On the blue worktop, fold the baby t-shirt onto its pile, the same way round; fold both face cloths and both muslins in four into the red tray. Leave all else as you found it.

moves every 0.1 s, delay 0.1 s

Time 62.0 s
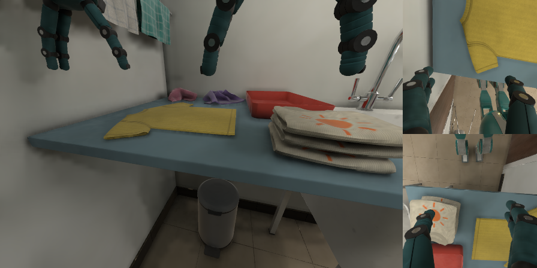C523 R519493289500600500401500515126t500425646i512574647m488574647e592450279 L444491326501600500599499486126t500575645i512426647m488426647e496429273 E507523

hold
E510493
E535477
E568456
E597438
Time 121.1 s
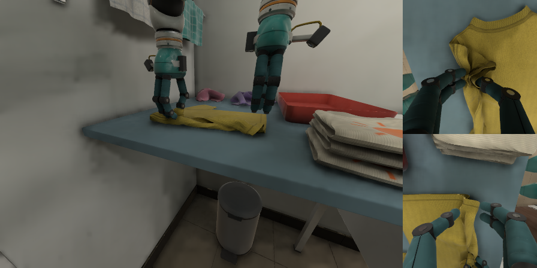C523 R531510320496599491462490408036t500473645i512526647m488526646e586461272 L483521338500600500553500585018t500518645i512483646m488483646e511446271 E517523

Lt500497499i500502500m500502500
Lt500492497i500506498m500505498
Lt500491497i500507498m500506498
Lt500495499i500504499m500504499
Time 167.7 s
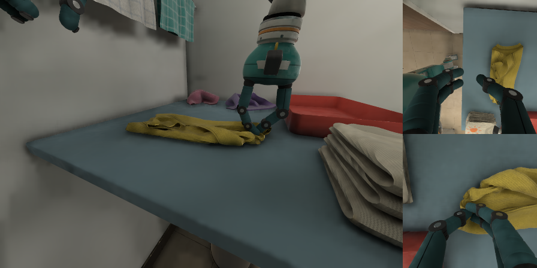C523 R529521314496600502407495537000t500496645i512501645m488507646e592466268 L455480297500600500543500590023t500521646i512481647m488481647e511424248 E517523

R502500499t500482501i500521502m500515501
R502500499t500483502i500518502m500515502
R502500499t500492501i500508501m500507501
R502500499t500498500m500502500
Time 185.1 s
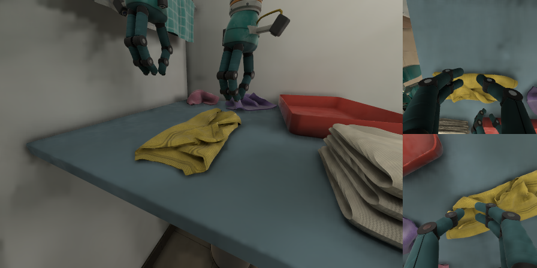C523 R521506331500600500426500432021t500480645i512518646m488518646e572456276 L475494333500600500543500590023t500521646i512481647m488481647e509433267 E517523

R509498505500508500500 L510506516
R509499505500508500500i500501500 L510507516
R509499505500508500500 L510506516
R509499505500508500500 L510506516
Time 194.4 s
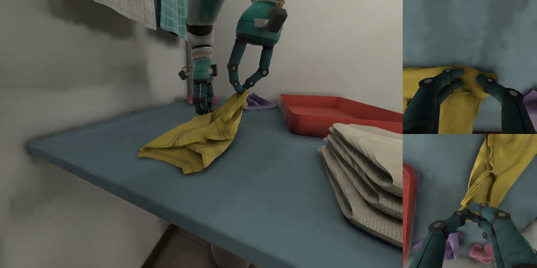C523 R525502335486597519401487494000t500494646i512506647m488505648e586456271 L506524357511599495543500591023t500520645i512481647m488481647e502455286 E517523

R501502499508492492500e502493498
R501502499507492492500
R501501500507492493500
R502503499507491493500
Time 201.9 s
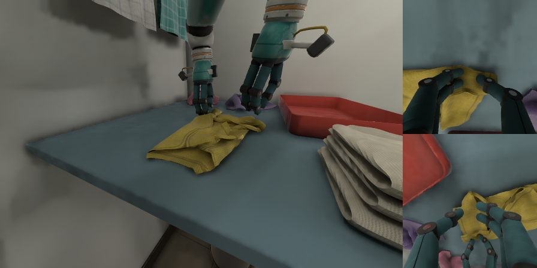C523 R533511327499598519419511442022t500480645i512519647m488519646e593455267 L506524357511599495542500591022t500520645i512481646m488481647e502455286 E517523

R505491519490511506500
R505495517491509505500 Lt500500501
R503497513494507503500
R502499507
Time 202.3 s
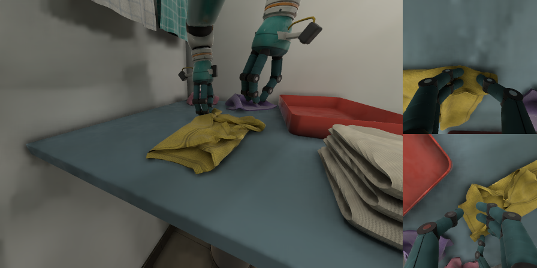C523 R535507333492600505412495454022t500480645i512519647m488519646e586455271 L506524356511599495542500591022t500520645i512481646m488481647e502455286 E517523

R500499503500501501500
hold
R501501500500500500500
hold
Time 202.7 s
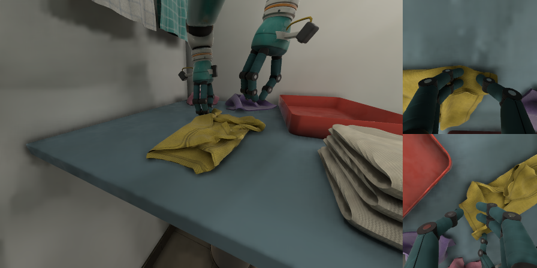C523 R535507334491599504411494455022t500480645i512519647m488519646e585455271 L506524356511599495542500591022t500520646i512481647m488481647e502455286 E517523

hold
R500500501499503500500
R500501502499507500500 Lt500501500
R501503502499511500500
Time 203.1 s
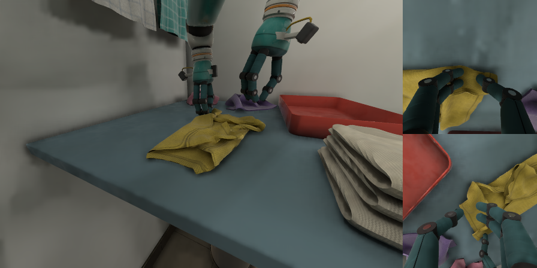C523 R535507335491600504409493458022t500480645i512519647m488519646e584455271 L506524356511599495542500591022t500520646i512481647m488481647e502455286 E517523

R502505502498514500500 Lt500501499
R501506502498515500500e498499501 Li500499501
R501508502498515500500
R501508502498515500500
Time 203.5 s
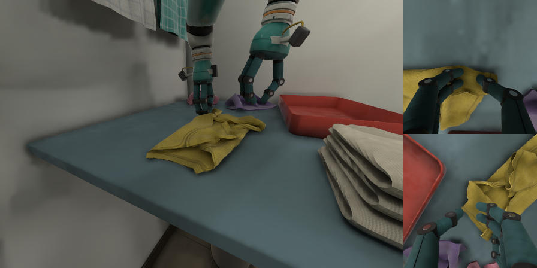C523 R536509335492600503402493481022t500480645i512519647m488519646e583455272 L506524357511599495542500591023t500521645i512481647m488481647e502455286 E517523

R501510501498516500500
R500511501498515500500 Lt500500501
R500512501498515500500
R500512501499513500500
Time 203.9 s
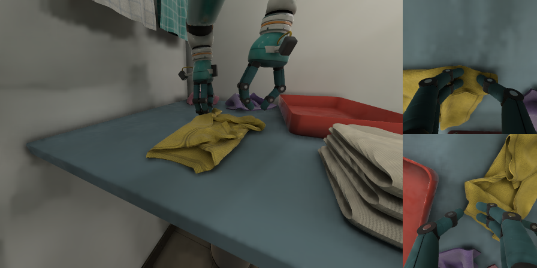C523 R536514336492600501400492504022t500480645i512519647m488519646e583458273 L506524357511599495542500591023t500521645i512481647m488481647e502455286 E517523

R501513501499510500500
R500515500499506500500
R500517500
R500516500
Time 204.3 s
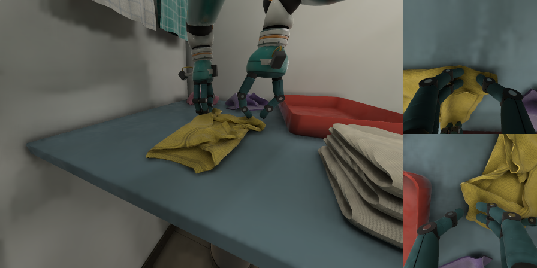C523 R536519336493600501401493514022t500480645i512519647m488519646e582460273 L506524357511599495542500591022t500520646i512481647m488481647e502455286 E517523

R500512500 Lt500499500
R500506500
hold
hold
R499502501t500505500i500496500m500496500
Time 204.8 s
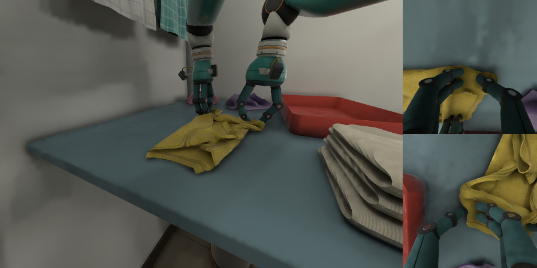C523 R536523336493600501401493514021t500480645i512518646m488518646e583463273 L506524357511599495542500591022t500520646i512481647m488481647e502455286 E517523

R497502501 Lt500501500
R496502501t500505500i500496500 Li500498500
R497502501t500505500i500496501m500497501
R498502500t500505500i500497501m500497501e498497500
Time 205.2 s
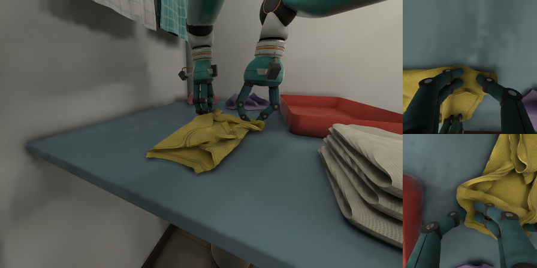C523 R535523336493600501401493514011t500485645i512513646m488513646e581463273 L506524357511599495542500591022t500520646i512481646m488481647e502455286 E517523

R497502500t500505500i500497501m500497501
R497502501t500505500i500496500m500497501
R497502501t500505500i500496500m500496500
Rt500505500i500496501m500497501 Li500498501
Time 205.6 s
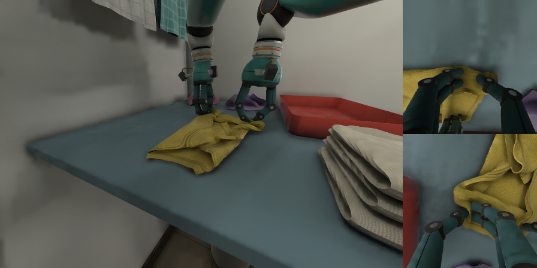C523 R534523336493600501401492514001t500490646i512509646m488509646e581463274 L506525356511599495542500591022t500520646i512481646m488481647e502455286 E517523

Rt500506500i500496501m500496501
Rt500504499i500496500
Rt500502499i500494500m500495500
Ri500493499m500493499
Rt500510496i500495498m500495498 Li500498502
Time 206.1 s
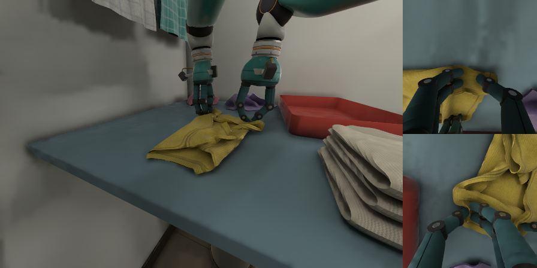C523 R533523336492600501401492514000t500490647i512506648m488506647e580462274 L506525357511599495542500591022t500520646i512481646m488481647e502455286 E517523

Rt500522489i500487493m500487493
Rt500532481i500479488m500479488
Rt500534478i500476486m500476486
hold
R502501501500501500500
R504498501500502499500
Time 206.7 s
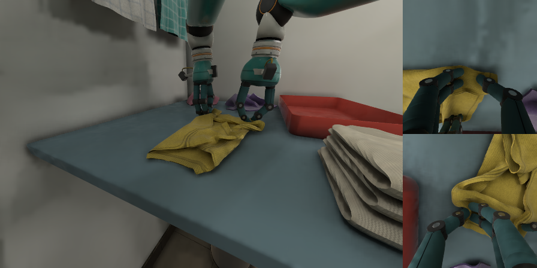C523 R533523336492600501401492514000t500492646i512505647m488505647e580462274 L506524356511599495542500591022t500520646i512481647m488481647e502455286 E517523

R506495503500503499500
R507491504500505498500
R506490505500506498500 Li500498500
R505491506500506498500
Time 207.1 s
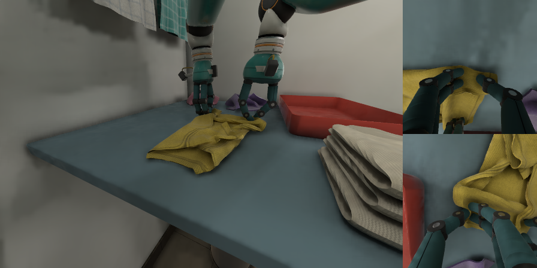C523 R535521337494600501402494519000t500493646i512505647m488506647e580461274 L506524356511599495542500591022t500520646i512481647m488481647e502455286 E517523

R505493508500506499500
R505494510500507500500 Li500498501
R504494510500508500500
R504494510500509500500 Li500498501
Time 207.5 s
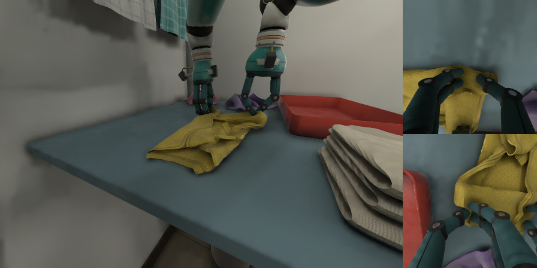C523 R538517341496600502405495530000t500493646i512505647m488506647e577459275 L506524356511599495542500591022t500520646i512481647m488481647e502455286 E517523

R503495510500509500500
R501496509500509499500
R497496509499509498500t500531480
R493496509499509498500
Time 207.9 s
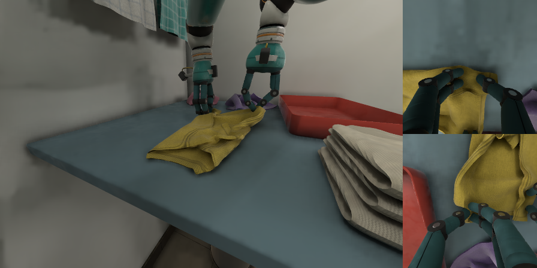C523 R539515345497600502409496542000t500493646i512505646m488506647e572458276 L506524356511599495542500591022t500520646i512481647m488481647e502455286 E517523

R492497508500507499500
R494498505500505499500
R497499503500503499500
hold
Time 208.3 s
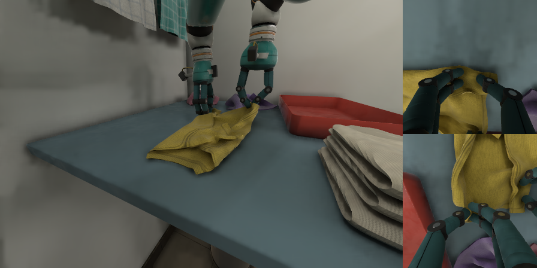C523 R536514347498600501414498550000t500493646i512505646m488506647e566458277 L506524356511599495542500591022t500520646i512481647m488481647e502455286 E517523

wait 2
R500500500
hold
L500500500
R499500500500501500500 L500496500
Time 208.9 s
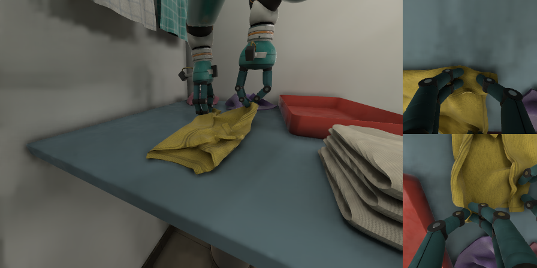C523 R536514347499600501414498551000t500493646i512505646m488506647e565458278 L506524356511599495542500591022t500520646i512481647m488481647e502455286 E517523

R499500500501502499500 L499490500
R499500500502502499500 L498485501i500499500
R499500501502502498500 L497483501i500501499
R498500501502503498500 L497484502
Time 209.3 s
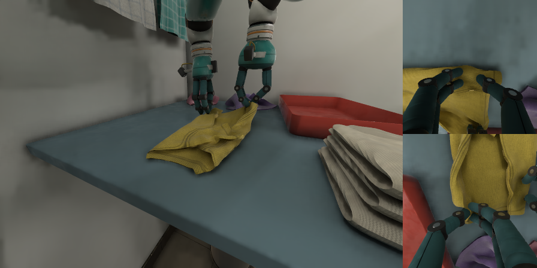C523 R535513347500600503415498553000t500493646i512505646m488506647e566457277 L506521357511599495542500591023t500520646i512479647m488481647e502454285 E517523

R497500501502504498500 L496486502
R498501501502506497500 L494488502500500501500
R496501501503507497500 L493488503501500502500e498492501
R495501501503507497500 L491489504501500502500e497492502
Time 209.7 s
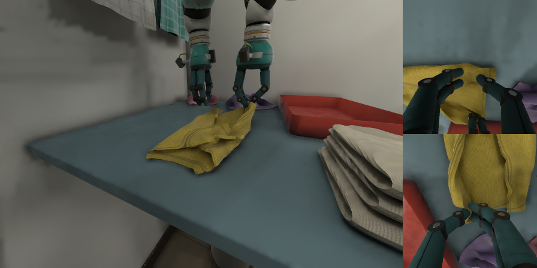C523 R535514348504600505419500558000t500493646i512505646m488506647e565457277 L504514357510599495543500591022t500520646i512481646m488481647e501451286 E517523

R495501502503507496500e494495501 L489490505501500502500e495494504
R493501502503507496500 L487491506501500502500
R493501502503507496500 L485491507501500502500
R493502503503507497500 L484492507500500502500
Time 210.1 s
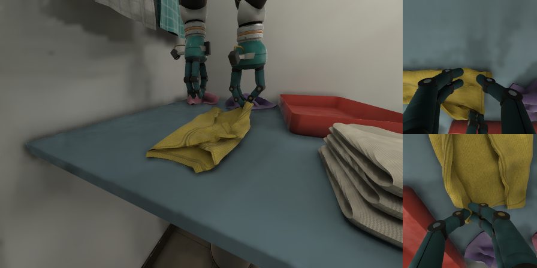C523 R532513349511599510426502568000t500493646i512505646m488506647e562455278 L498509360507600497543500590022t500520646i512481646m488481647e499447288 E517523

R493502503503507497500 L484495507500500502500
R495502503502505498500 L487497506
R496501502501503498500 L492499503501500501500
L496500501
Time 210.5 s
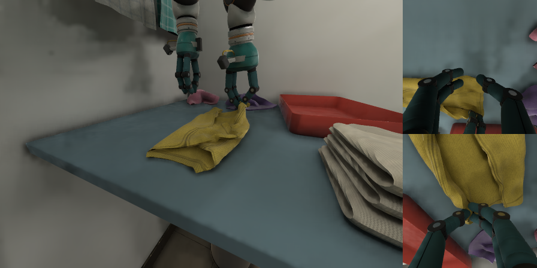C523 R530514350516598512432502574000t500493646i512505646m488506647e558455278 L493507363505600497543500590022t500520646i512481646m488481647e497447290 E517523

hold
hold
L500500500
hold
R500501500501501500500
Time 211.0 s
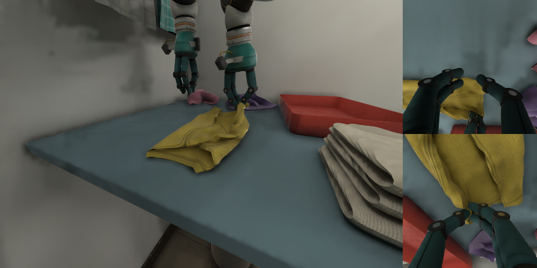C523 R529514350517598512433503574000t500493646i512505646m488506647e557455279 L492507363504600498543500590022t500520646i512481646m488481647e497447290 E517523

R498502500501502499500
R496504501502502498500
R494505501503503497500
R494506502504504496500
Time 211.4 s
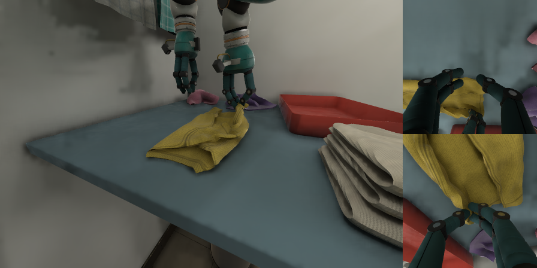C523 R528515351519597514435502576000t500493646i512505646m488506647e556456279 L492506363504600498543500590022t500520646i512481646m488481647e497447290 E517523

R494506502504504495500
R494506501503504496500
R495504501502503497500
R497503501502502498500
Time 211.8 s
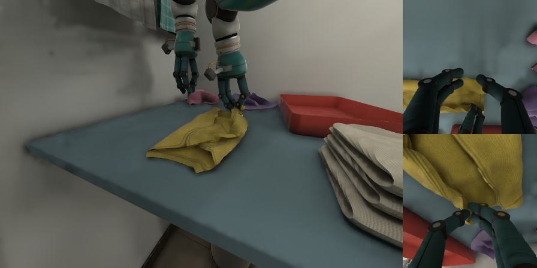C523 R526518351527595517440503580000t500493646i512505646m488506647e551457279 L492506363504600498543500590022t500520646i512481646m488481647e497447290 E517523

R499501500501501499500
hold
R500500500
hold
R499501501
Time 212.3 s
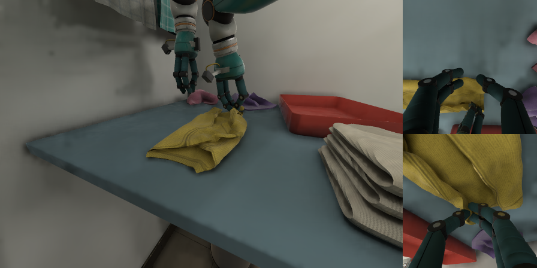C523 R526518351528594517441503581000t500493646i512505646m488506647e551457279 L492506363504600498543500590022t500520646i512481646m488481647e497447290 E517523

R497501501500500501500
R495502502
R493503502501500501500
R492503502501500502500
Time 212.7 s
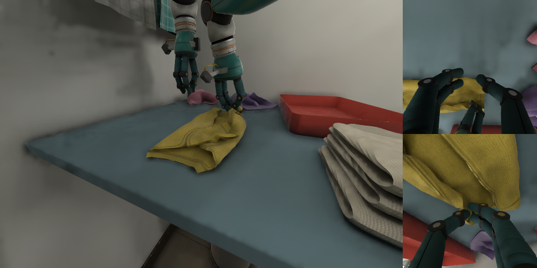C523 R524519352527595518441502581000t500493646i512505646m488506647e549458279 L492506363504600498543500590022t500520646i512481646m488481647e497447290 E517523

R494502502
R496501502
hold
hold
